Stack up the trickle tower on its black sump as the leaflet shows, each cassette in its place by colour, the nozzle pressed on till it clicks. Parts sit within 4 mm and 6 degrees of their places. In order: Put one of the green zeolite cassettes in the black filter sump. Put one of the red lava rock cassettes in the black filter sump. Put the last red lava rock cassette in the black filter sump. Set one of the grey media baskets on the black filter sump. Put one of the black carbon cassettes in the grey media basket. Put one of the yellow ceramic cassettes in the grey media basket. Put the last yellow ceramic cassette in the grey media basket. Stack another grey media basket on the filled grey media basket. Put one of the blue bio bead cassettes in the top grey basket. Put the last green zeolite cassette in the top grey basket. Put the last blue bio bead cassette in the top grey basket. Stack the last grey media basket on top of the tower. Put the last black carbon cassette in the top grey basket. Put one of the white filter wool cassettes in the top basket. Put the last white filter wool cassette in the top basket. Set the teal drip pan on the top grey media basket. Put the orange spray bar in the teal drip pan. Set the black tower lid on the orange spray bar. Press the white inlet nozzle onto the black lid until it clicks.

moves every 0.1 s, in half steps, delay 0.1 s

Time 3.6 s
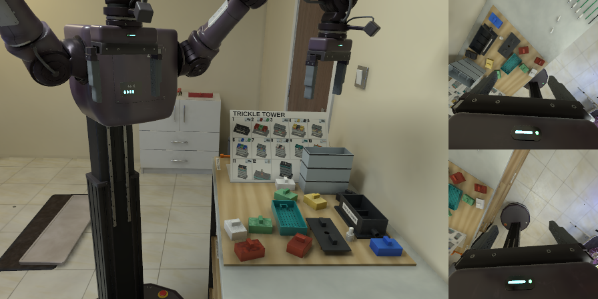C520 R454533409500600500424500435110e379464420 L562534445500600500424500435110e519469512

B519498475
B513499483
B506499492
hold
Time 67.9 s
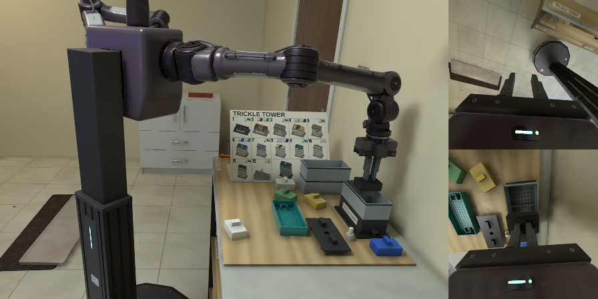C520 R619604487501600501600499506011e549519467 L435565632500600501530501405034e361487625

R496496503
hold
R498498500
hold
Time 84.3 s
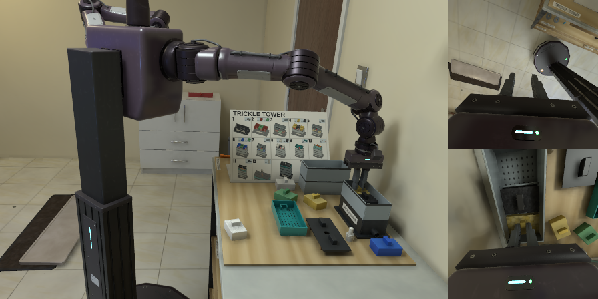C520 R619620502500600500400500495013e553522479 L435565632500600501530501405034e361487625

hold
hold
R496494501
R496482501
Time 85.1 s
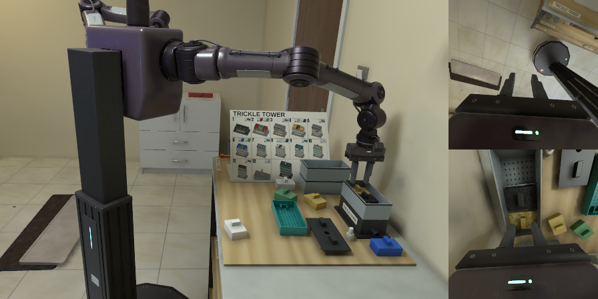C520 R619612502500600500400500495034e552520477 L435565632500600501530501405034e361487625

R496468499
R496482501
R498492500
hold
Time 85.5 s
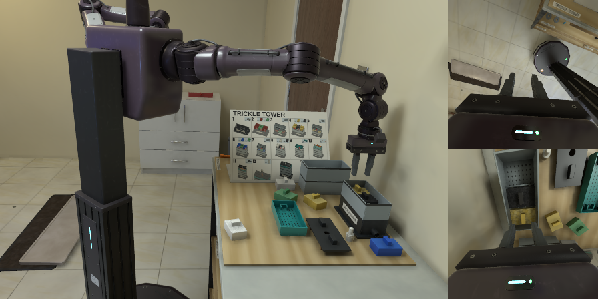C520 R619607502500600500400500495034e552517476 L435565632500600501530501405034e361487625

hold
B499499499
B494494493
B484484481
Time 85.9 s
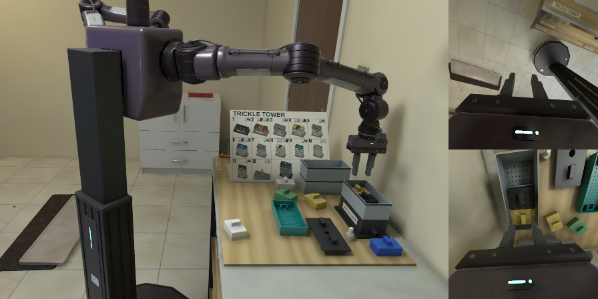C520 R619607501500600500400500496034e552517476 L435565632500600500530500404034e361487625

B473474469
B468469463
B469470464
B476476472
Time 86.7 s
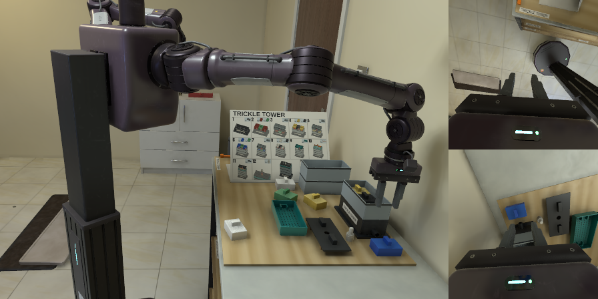C520 R616607451500600500400500509034e546517435 L451565606500600501517501401034e377487609

hold
hold
hold
hold
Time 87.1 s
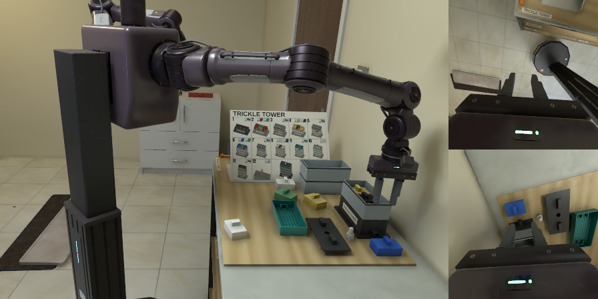C520 R616607452500600500400500509034e546517436 L451565606500600501517501401034e377487609

hold
hold
R489486518500504500500
R483478529500512500500 L497498496
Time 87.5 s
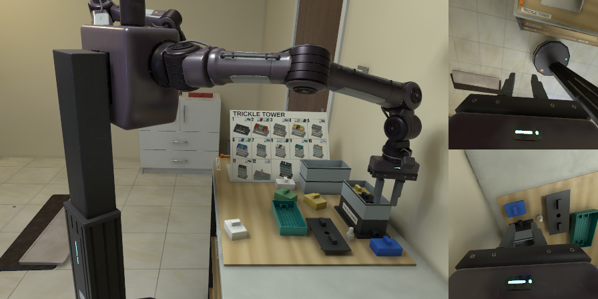C520 R616607453500600500400500509034e546517435 L451565607500600500517500401034e377487609

R472486551500524500500
R462498575500536500500
R457510591500542500500
R454514601500546500500
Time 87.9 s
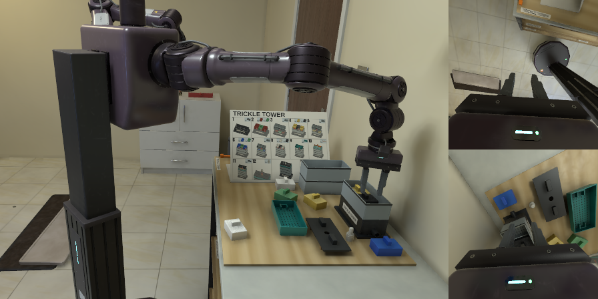C520 R610605466500600500405500531034e545517434 L451564606500600501517501401034e377487609

R453516603500548500500
R452518599500548500500
R454520597500548500500
R456522597502548500500e517504550
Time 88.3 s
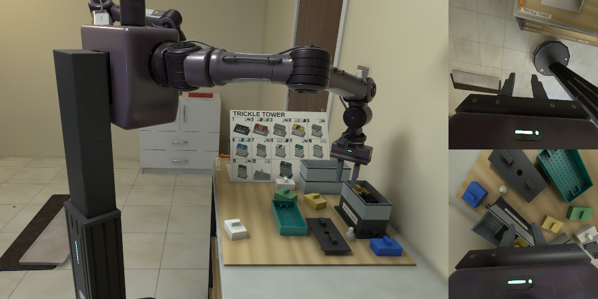C520 R600610489500600499422500563034e548518440 L451565606500600501517500401034e378487609

R457528593502546500500
R458534586500544500500
R466540573500538500500
R475542553500530500500
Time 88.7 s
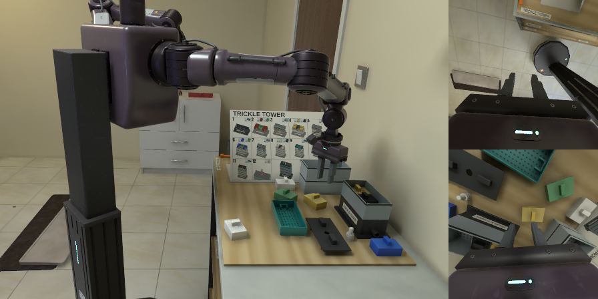C520 R591617509500600499448500585034e551521451 L451565606500600501517501401034e378486609

R485536529502516500500
R491528510
R496514501
hold
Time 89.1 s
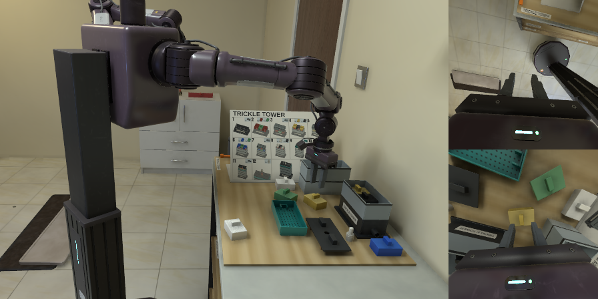C520 R588625515500600500457500590034e551525457 L451565606500600501517501401034e377486609

hold
hold
hold
hold
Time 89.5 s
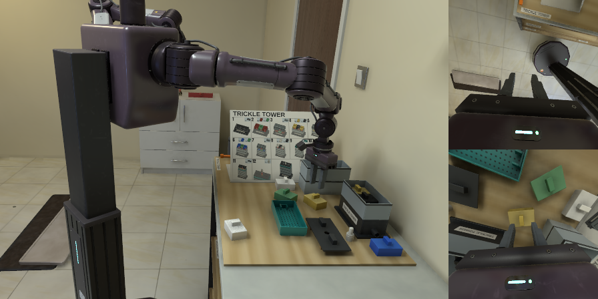C520 R588625515500600500457500590034e551525458 L451565606500600501517501401034e377486609

R500498498
R501498496
hold
hold
hold
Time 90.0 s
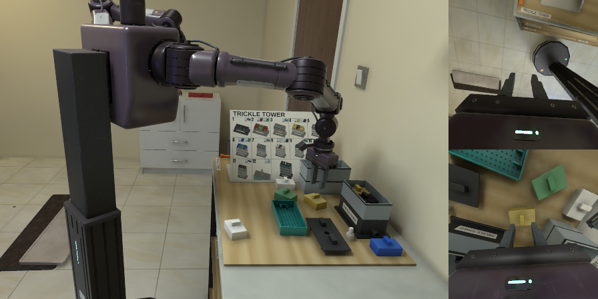C520 R589625515500600500457500590034e551525458 L451565606500600501517501401034e377486609

R497516496
R499534492500500498500
R499540492
R499538496
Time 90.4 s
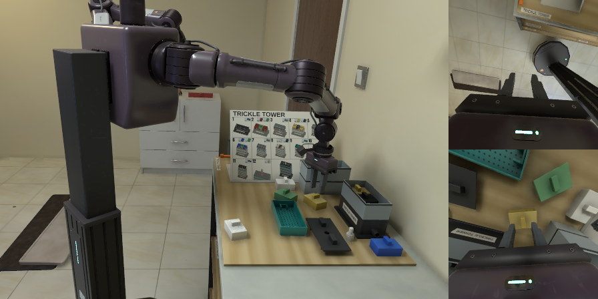C520 R589630514500600500457500590034e551527458 L451565606500600501517501401034e377486609

R500528498
R498516498
R496508499
hold
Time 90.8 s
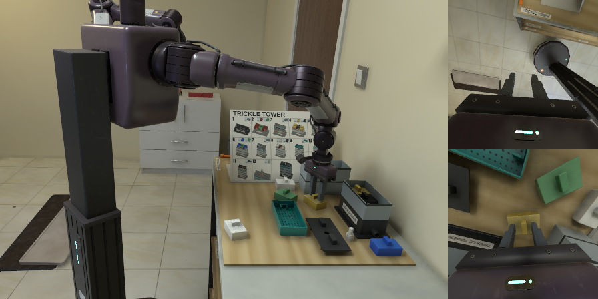C520 R589636514500600500457500590034e551530460 L451565606500600501517501401034e377486609

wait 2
R498496500500500500466
hold
R498498498
hold
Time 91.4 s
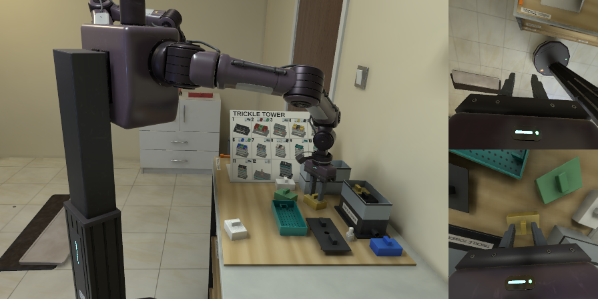C520 R589636514500600500457500590034e551530460 L451565606500600501517501401034e377486609

hold
hold
hold
hold
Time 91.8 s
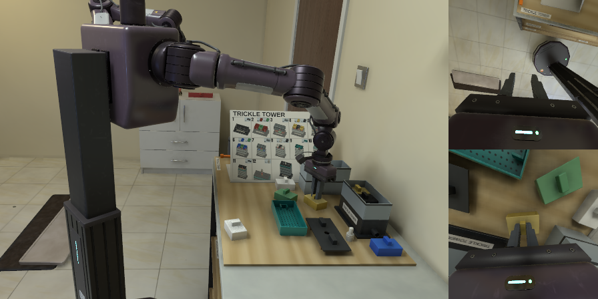C520 R589636514500600500457500590011e551530460 L451565606500600501517501401034e377486609

R498486498
R498464498
R500440498
R501418496e502464487
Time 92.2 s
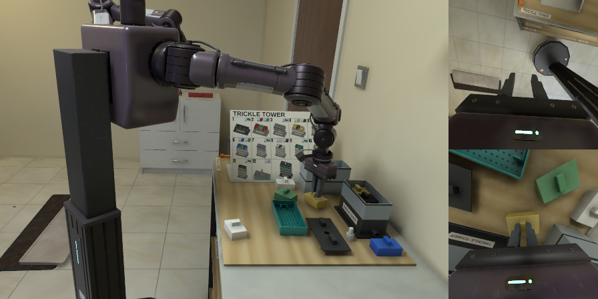C520 R589632514500600500457500590011e551529458 L451565606500600501517500401034e377486609

R505414491500508500500e502462487
R507424485498522500500e500470490
R511440482500536500500e497468496
R515454479500544500500e499474496 Le506498501
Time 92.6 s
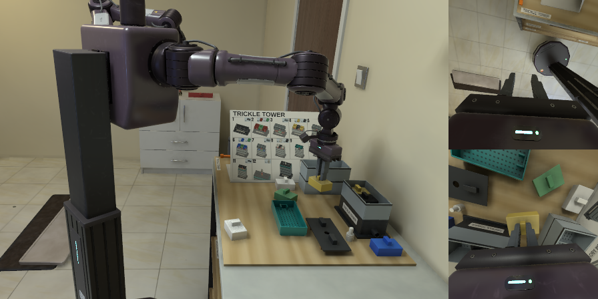C520 R590615512501600500464500593011e551521454 L451565606500600501517501401034e377487609

R518460477500548500500e498474500
R519464470500552500500e497480494
R523462468500554500500e497480496
R524468461500556500500e497484496
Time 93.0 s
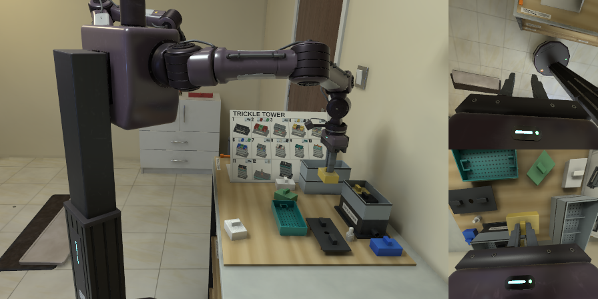C520 R595606507501600500501500600011e550515451 L451565606500600501517501401034e377487609

R528472461500558500500
R529476458500558500500
R531478458500558500500
R531482454500560500500e501492504
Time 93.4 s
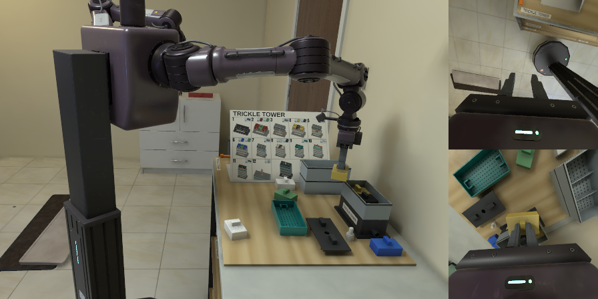C520 R601600498500600500544500590011e549513448 L451565606500600501517501401034e377487609

R531484456500560500500e502490510
R533486456500558498500
R533490454498558498500
R533492454500560500500
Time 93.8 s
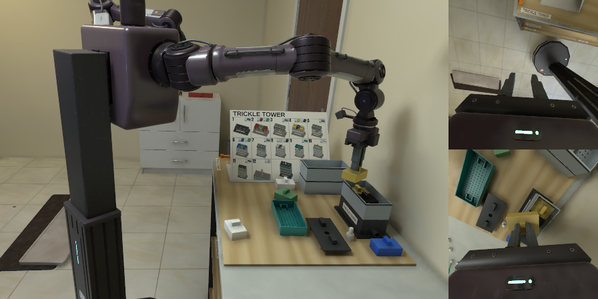C520 R609597488500600500580500561011e549512447 L451565606500600501517501401034e377487609

R529496458500556500500
R526502463500548498500
R521510468500540498500
R518518473500532500500
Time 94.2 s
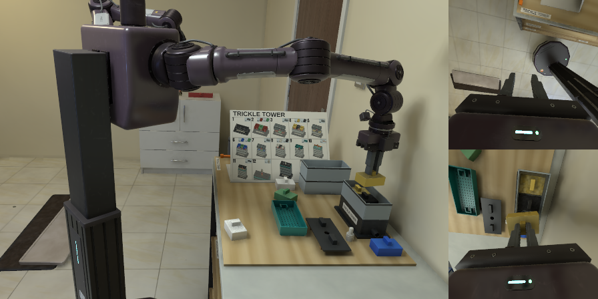C520 R617597479500600500598500522011e550514450 L452565606500600501517501401034e377487609

R511526482500520500500
R503528491
R497522496
R496508499
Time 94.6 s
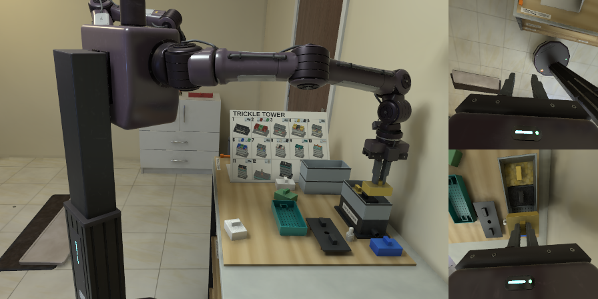C520 R620603475500600500600500505011e551518453 L452565606500600501517501401034e377487609

R494500499
hold
hold
hold
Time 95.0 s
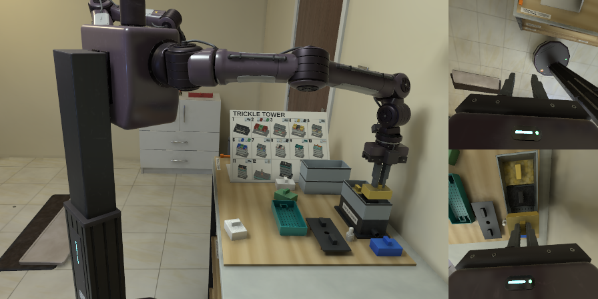C520 R620604474500600500600500506011e551519453 L451565606500600501517501401034e377487609

hold
hold
R492496501
hold
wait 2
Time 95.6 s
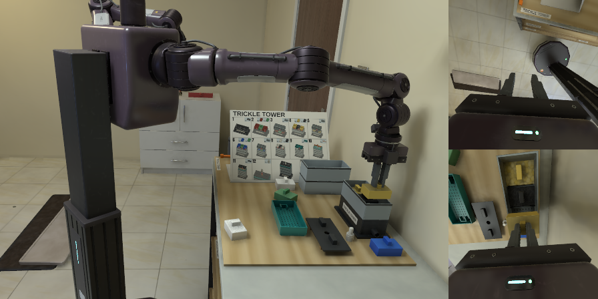C520 R620604475500600500600500506011e551519452 L451565606500600501517501401034e377487609

R494514501
R494532501
R496538501
R496536499
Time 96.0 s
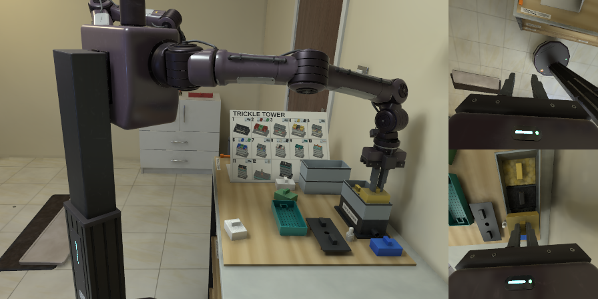C520 R620609475500600500600500506011e551520453 L451565606500600501517501401034e377487609

R496536499
R496534501
R496528501500502498500
R496522499
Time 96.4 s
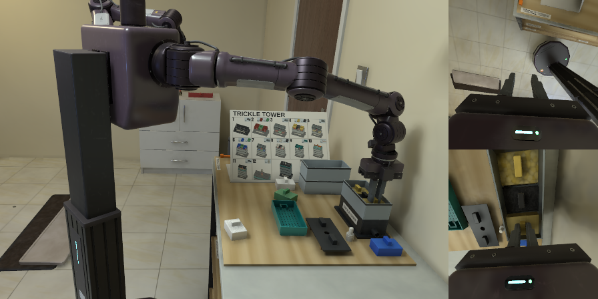C520 R620618475500600500600500506011e551525455 L452565606500600501517501401034e377487609

R494512499
hold
R496498501
hold
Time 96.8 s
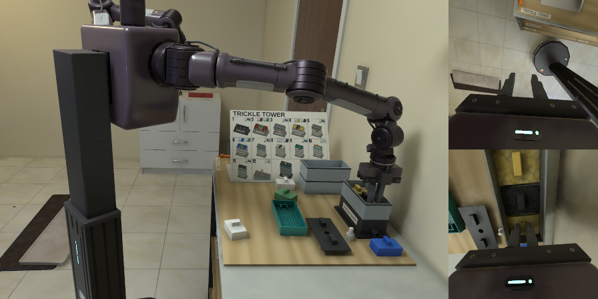C520 R620620475500600500600500505011e551527455 L451565606500600501517501401034e377487609

hold
R496500499500500500523
hold
hold
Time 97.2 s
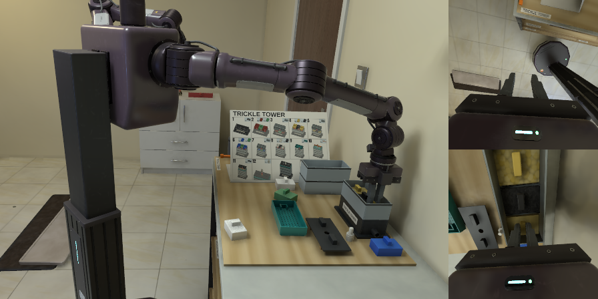C520 R620620475500600500600500505011e551527456 L451565606500600501517501401034e377487609

hold
hold
hold
R496496501
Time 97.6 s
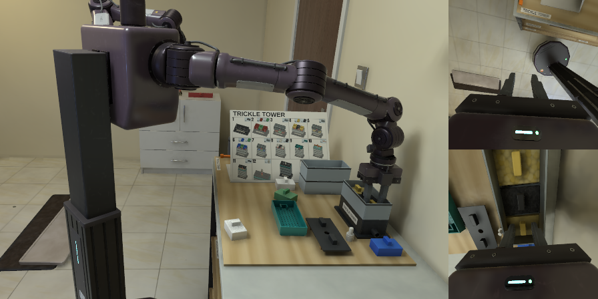C520 R620621475500600500600500505034e551527456 L452565606500600501517501401034e377487609

hold
R496484499
R496464499
R494452499
R494452499
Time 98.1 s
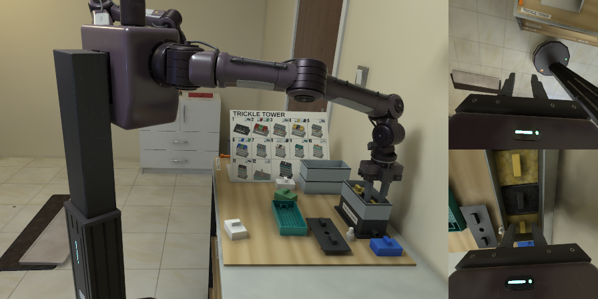C520 R620617475500600500600500505034e551525455 L452565606500600501517501401034e377487609

R494464499
R496482501
hold
hold
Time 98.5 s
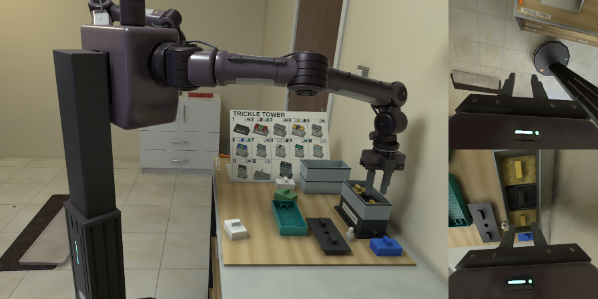C520 R620610475500600500600500505034e551522453 L451565606500600501517501401034e377487609

hold
R487496520500514500540e504494510
R477492544500532500540
R471488570500546500540
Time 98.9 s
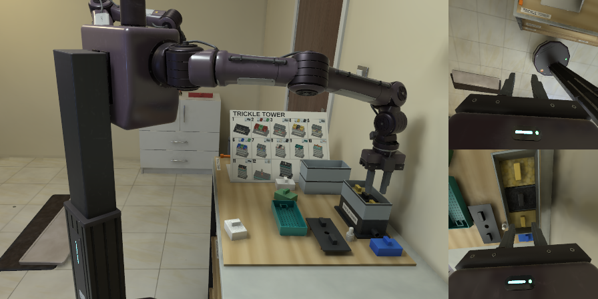C520 R619610477500600500600500500034e551521454 L452565606500600501517501401034e377487609

R466488585500556500540
R463488594500560500540e506494535
R463488594500562500540e505486542
R463488594500564500530e504490550
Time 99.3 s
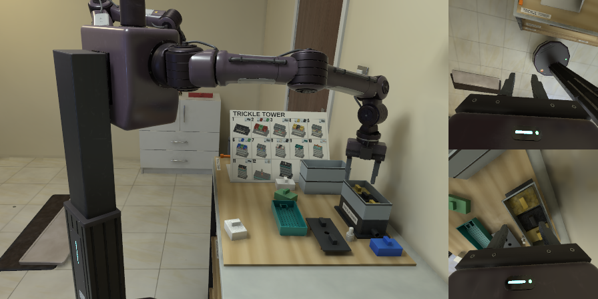C520 R613608494500600500592500461074e551520457 L451565606500600501517501401034e377487609

R463488594500564500500e502488557
R463486594502564500500e498488561
R463486594502564500500e495492566
R463488594500562500500e491496579
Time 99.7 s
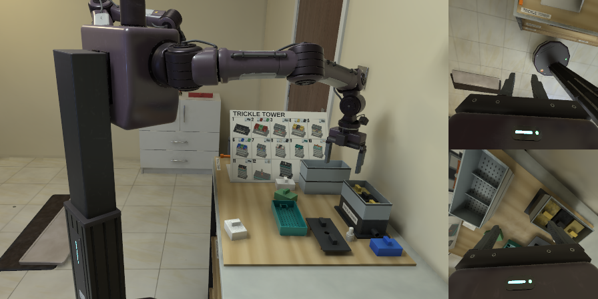C520 R606605516500600500562500422104e552517468 L451565606500600501517501401034e377487609

R465490591500562500500e488502581
R467494583502556500500
R471502570502548500500
R479508546500530500500
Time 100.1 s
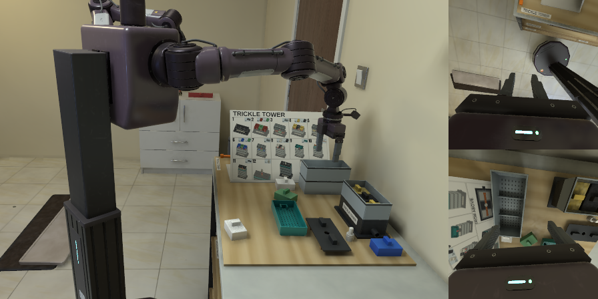C520 R598604536500600500521500402104e549517483 L451565607500600501517500401034e377487609

R486512527500514500500
R493508509
hold
R497500496
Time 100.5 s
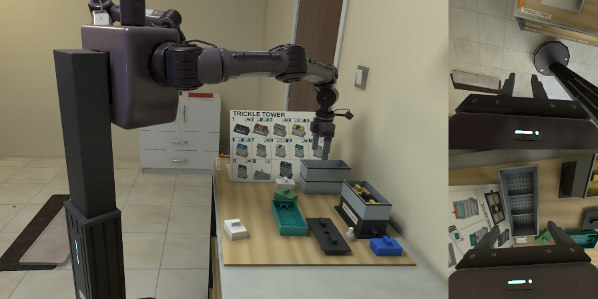C520 R596606544500600500505500400104e547519490 L451565607500600500517500401034e377487609

hold
R495502497
R495516497
R497534496
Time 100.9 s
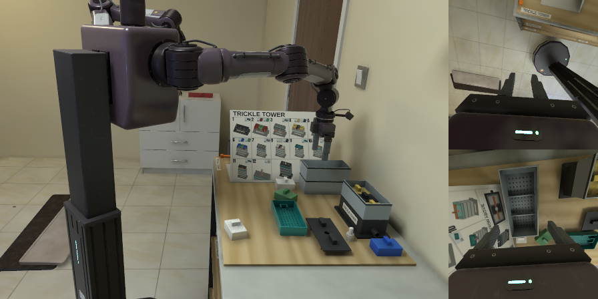C520 R596606544500600500506500400104e547520490 L451565606500600501517500401034e377487609

R500544498
R498544498
R497540496
R497534496
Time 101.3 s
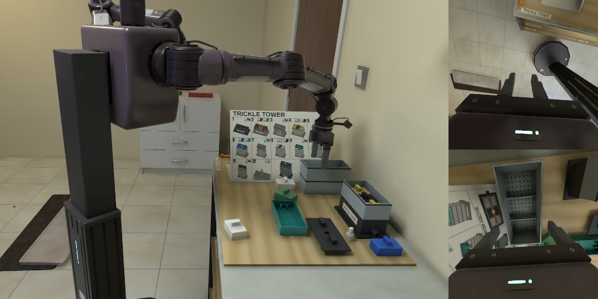C520 R596615544500600500506500400104e547525492 L451565606500600501517500401034e377487609

R495524497
R495516495
R497508494
hold
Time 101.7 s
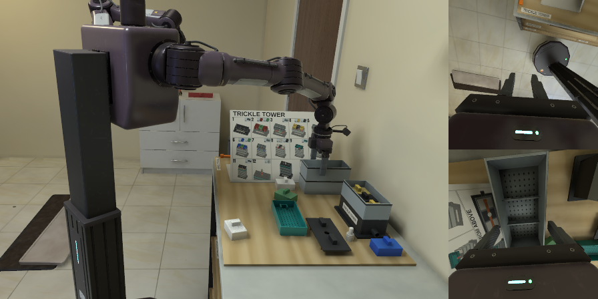C520 R596621544500600500506500400104e546528493 L451565606500600501517500401034e377487609

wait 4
R497498494
hold
hold
hold
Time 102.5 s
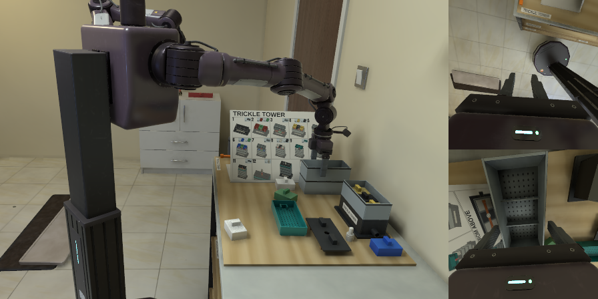C520 R596622544500600500506500400104e546529493 L451565606500600501517500401034e377487609

R495498495500500500460
R495498495500500500460
R497498496500500500460
hold
hold
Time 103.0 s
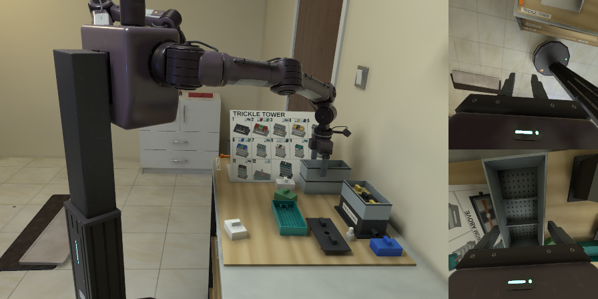C520 R596622544500600500506500400098e546529493 L451565606500600501517500401034e377487609

R495498497502500500460
R495498497502500500460
R495498497500500500490
R497486496500500500490
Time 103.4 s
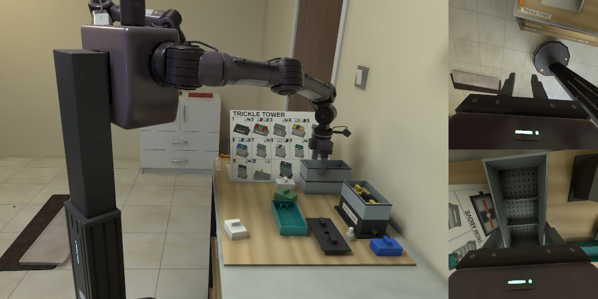C520 R596622544500600500506500400080e546529493 L451565606500600501517500401034e377487609

R497464494500500500490
R498444488500498500500
R498434474500494500500e511458472
R500438462500482500500
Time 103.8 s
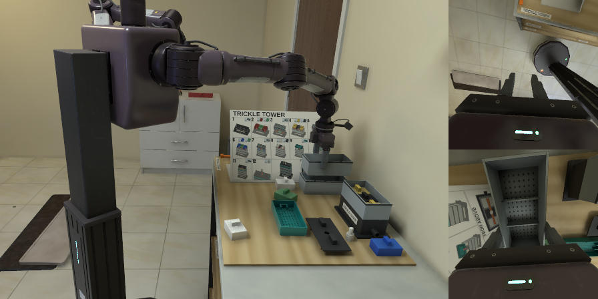C520 R596613543500600500508500400080e547525490 L451565607500600500517500401034e377487609

R504452451500468500500
R506466440500456500500
R509474432500448500500
R509480423500444500500
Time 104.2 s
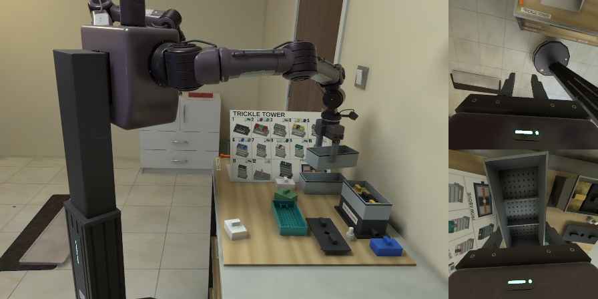C520 R598604531500600500535500406080e550516478 L451565606500600500517500401034e377487609

R508486417500442500500
R510492415500440500500e499480445
R510498413500438500500e497486450
R510498413500438498500e495492446
